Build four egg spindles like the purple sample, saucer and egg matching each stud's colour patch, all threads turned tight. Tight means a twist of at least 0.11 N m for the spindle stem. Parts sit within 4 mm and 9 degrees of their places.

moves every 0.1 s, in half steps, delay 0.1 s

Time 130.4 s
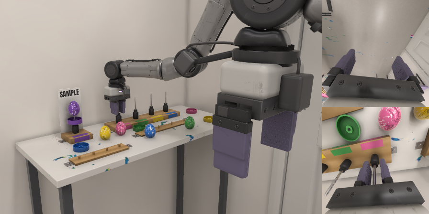C514 R456583544500600500440500420025e529524511 L529536330499600500573501569094e604489296

R499500501500382500500
R499502501500382500500
R500502500500382500500
R500500500500380500500
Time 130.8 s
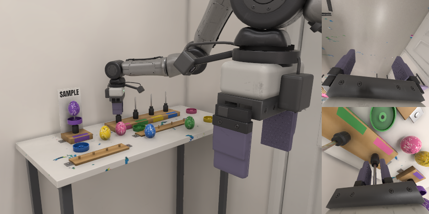C514 R455583544500600500513500401025e532522519 L529536330499600500573501569094e604489296

R500500500499380499500e505478541
R500500500499382499500
R500500500500382500500
R501500501499388501500
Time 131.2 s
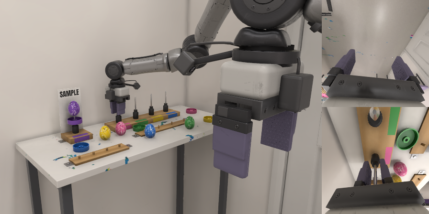C514 R456583544501600500590500457025e533515531 L529536329499600500573501569094e604489296

R500502500499430501500
R500504500500476500483
hold
R500502500
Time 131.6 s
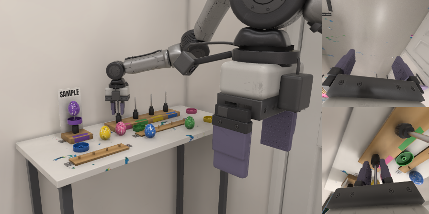C514 R456583544500600500600500498025e533513534 L529536330499600500573501569094e604489296

hold
hold
hold
R499502499499508501500
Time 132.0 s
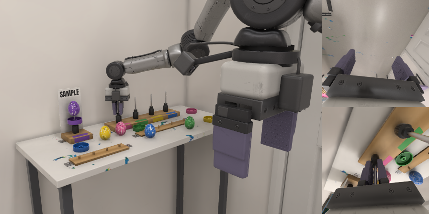C514 R456583544500600500600500498014e533513534 L529536330499600500573501569094e604489296

R499502499499550501500
R499502499500596500500e500526462
R499502499500616500500
R499502499500620500500
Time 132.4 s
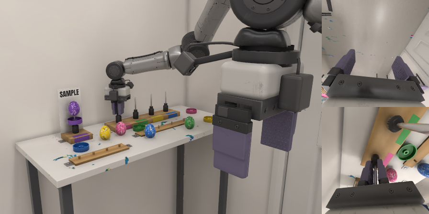C514 R456583544500600500589500454014e533517528 L529536330499600500573501569094e604489296

R499502499500622500500
R499502499500622500500
R499502499500622500500
R499502499500622500500e486520443
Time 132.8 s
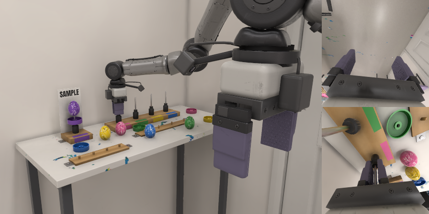C514 R456583544500600500520500402014e532521519 L529536330499600500573501569094e604489296

R499502499500620500500
R499502499501622501500
R499502499501622501500
R499502499500622500500
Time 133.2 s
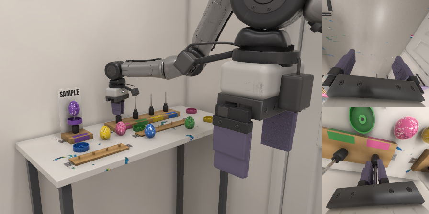C514 R456583544500600500437500423014e528524508 L529536330499600500573501569094e604489296

R499502499499622501500
R499502499499622501500
R497502497500624500500
R497502497500624500500
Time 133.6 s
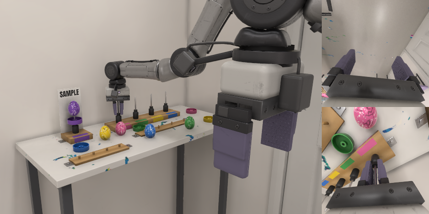C514 R456583544500600500400500499015e522524498 L529536330499600500573501569094e604489296

R497502497501624501500
R497502497501616501500
R497502497499574501500
R499502499499530501500
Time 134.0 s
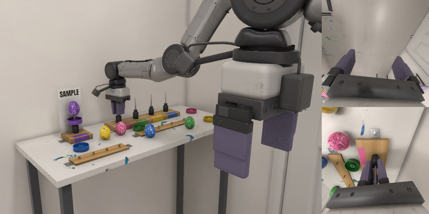C514 R456583544500600500427500568014e517523492 L529536330499600500573501569094e604489296

hold
hold
R499502499500502500514
hold
hold
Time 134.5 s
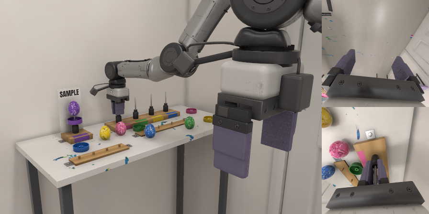C514 R456583544500600500436500577014e516522491 L529536330499600500573501569094e604489296

hold
hold
hold
R500502497500498500500
R495492488503472503500
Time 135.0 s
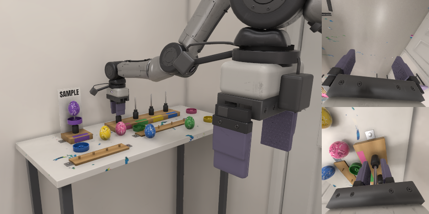C514 R456583544500600500436500577028e516522490 L529536330499600500573501569094e604489296

R491484478507442507500
R487484468509418510500
R483488464512404511504
R481492461515396511500
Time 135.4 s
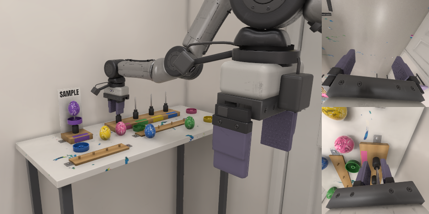C514 R453580539493600504408492539028e523526489 L529536330499600500573501569094e604489296

R481492458518396511511
R481494458521398508500
R481494458524398508515
R481494461527398506500
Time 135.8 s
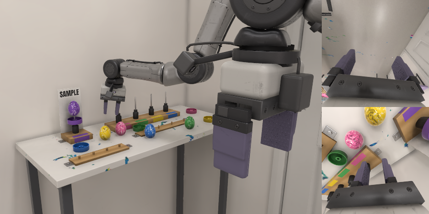C514 R449579530482598508408486462043e533530492 L529536330499600500573501569094e604489296

R482496459530398503506
R479496459532400503500
R479496459535402503506
R481496458538402503500
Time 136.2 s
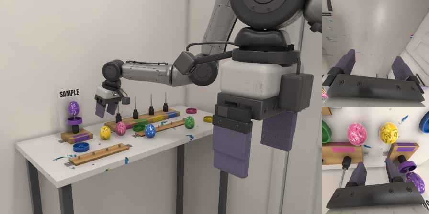C514 R445578522472595512452497412051e538530499 L529536330499600500573501569094e604489296

R481496458541404501506
R481496458544406498500
R479496459547406498506
R481496461548408497500
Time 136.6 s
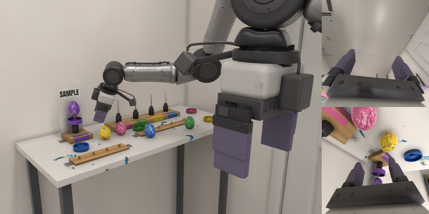C514 R440577511460590518531531410067e540526513 L529536330499600500573501569094e604489296

R482498459551410494500
R481498458554410494500
R479498459556412493500
R481498461560414492500
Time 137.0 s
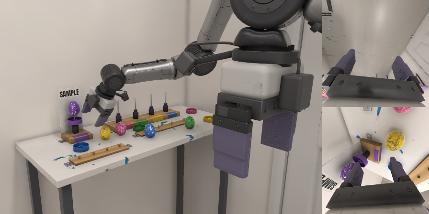C514 R436577502450584521577555467069e533521522 L529536330499600500573501569094e604489296

R481498458561416490500
R482500457564418490500
R481502458566420489500
R481504458567422488500
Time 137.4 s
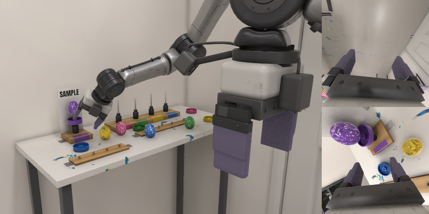C514 R432577493441576526577546544069e523515525 L529536330499600500573501569094e604489296

R481504461567426488500
R486510470560440489500
R491512478547454492500
R496508487527474494500
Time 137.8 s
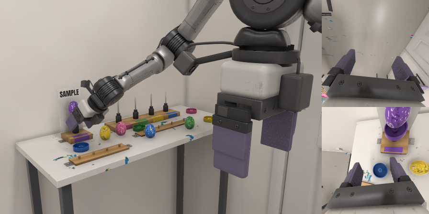C514 R429578486433569529545507589069e515512522 L529536330499600500573501569094e604489296

R499502496509492498500
hold
hold
hold
hold
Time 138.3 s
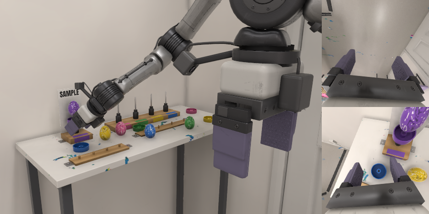C514 R429579485432568529539500592069e514512521 L529536330499600500573501569094e604489296

R500528500
R501554501
R504560499
R500550500500500500494
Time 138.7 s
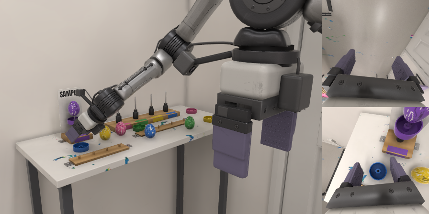C514 R429588485432568529539500592069e514514516 L529536329499600500573501569094e604489296

R499540501
R500528500
R501516499
hold
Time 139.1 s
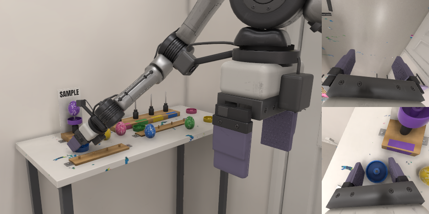C514 R429594485432568529539500592063e514516512 L529536330499600500573501569094e604489296

R500500500
R501498501500500500486
R501500501
hold
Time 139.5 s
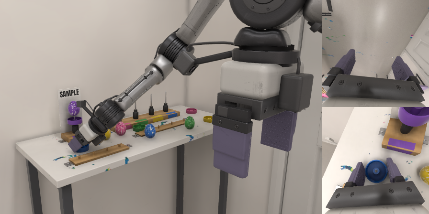C514 R429594485432568529539500592054e514516511 L529536330499600500573501569094e604489296

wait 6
R499502501
hold
hold
hold
R505476506
R512450516
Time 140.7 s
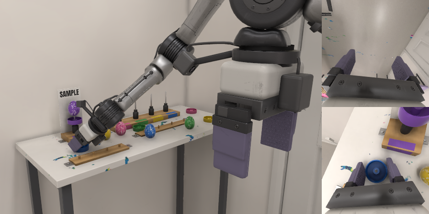C514 R429594485432568529539500592054e515516513 L529536330499600500573501569094e604489296

R526440541
R542444564
R554452578e539460597
R555460582
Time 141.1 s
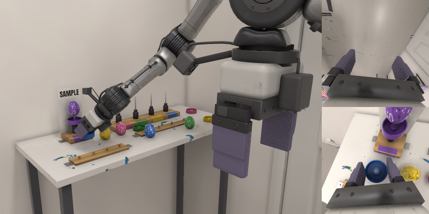C514 R436582495432568529539500592054e521508532 L529536330499600500573501569094e604489296

R555464582
R557466584500502500500
R558468585
R558470582
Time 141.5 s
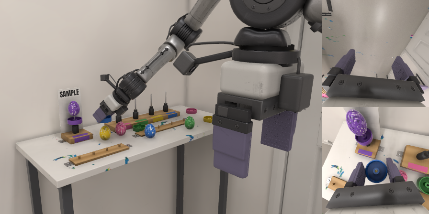C514 R449574513432568529539500592054e527495550 L529536330499600500573501569094e604489296

R557470584
R558472585500502500500
R559474586
R560476584
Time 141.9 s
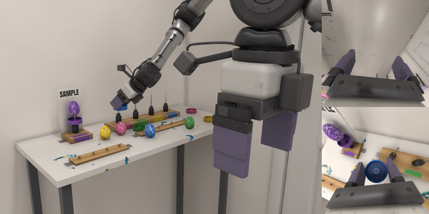C514 R460568529433568529540500592054e530481560 L529536330499600500573501569094e604489296

R560478584
R558478585501502501500
R558478585
R560480584500502500500
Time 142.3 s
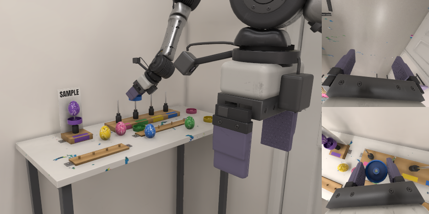C514 R473563547432567530540500592054e527461567 L529536330499600500573501569094e604489296

R560482584
R559484586
R561486588e476470492
R561490588e494484500
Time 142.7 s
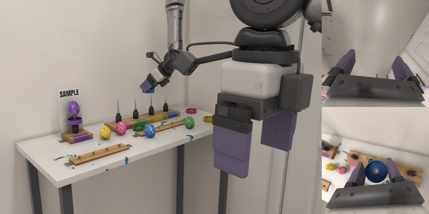C514 R487559568433568530540500591054e516446564 L529536330499600500573501569094e604488296

R562494587501502499500e507496505
R560502584
R548514567500502500500
R534524547
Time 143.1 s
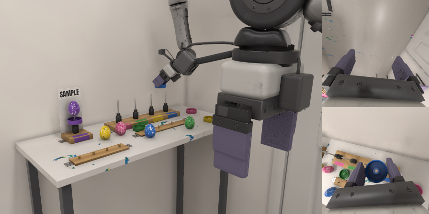C514 R500558586433568530541500591054e520447566 L529536330499600500573501569094e604488296

R519520524e521518505
Re503508500
hold
hold
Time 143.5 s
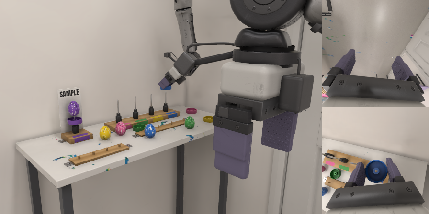C514 R503561590433568531542500591054e522449567 L529536330499600500573501569094e604489296

R501510499
R501518499500502500500
R501520499
R500520500
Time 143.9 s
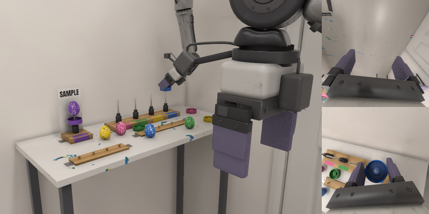C514 R504564590433568531542500591054e525452567 L529536330499600500573501569094e604489296

R500530500
R501542499
R501550499e535548503
R500550500e528550499
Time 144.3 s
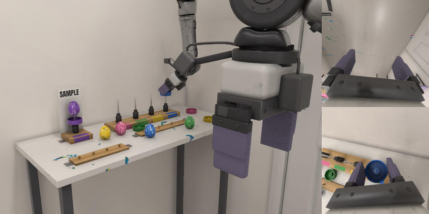C514 R504571590433568531543500591054e532460569 L529536330499600500573501569094e604489296

R500540500e521540497
R500526500500500500513e517526498
hold
R500502500
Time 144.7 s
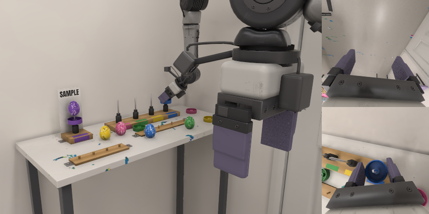C514 R503579590433568531542500591054e535466568 L529536330499600500573501569094e604489296

hold
hold
hold
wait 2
R527496489497510497500
